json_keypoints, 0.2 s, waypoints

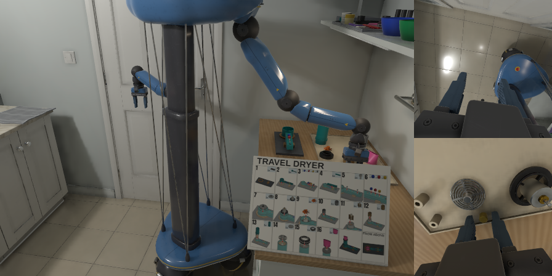R 208 -728 846, -15 -8 -99, 46 -89 0, 31. L 80 564 931, 0 0 -100, 50 -87 0, 56. Base. Camera -1067 -945 1547, 70 58 -42, 64 -77 0
{"right": {"points": [226.3, -718.8, 963.8, 196.2, -705.6, 845.6, 219.4, -750.6, 845.6]}, "left": {"points": [79.8, 563.9, 1050.8, 99.3, 531.0, 930.8, 61.3, 597.3, 930.8]}, "base": [0.0, 0.0, 0.000]}

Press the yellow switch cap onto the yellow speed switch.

{"right": {"points": [226.3, -718.8, 961.4, 196.4, -705.9, 843.1, 219.6, -750.9, 843.2]}, "left": {"points": [79.8, 564.0, 1050.7, 99.3, 531.1, 930.7, 61.3, 597.4, 930.7]}, "base": [-0.1, -0.1, 0.000]}
